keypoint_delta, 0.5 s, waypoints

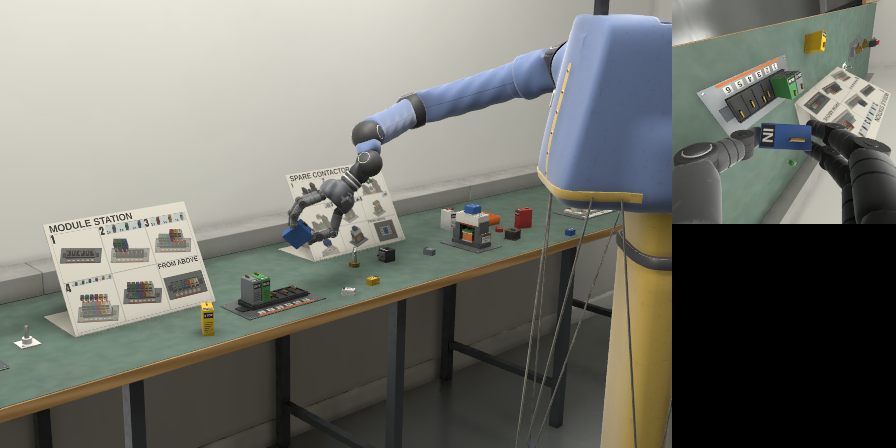R -84 657 2440, -69 70 -17, -68 -71 -18, 51, tips 0 -36 175, 15 37 178, -15 37 177. Base. Camera 853, 0 25 97, 100 -1 0

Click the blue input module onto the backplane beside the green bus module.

R452502472502487458516526525t500542482i500462486m500463487 B500500500
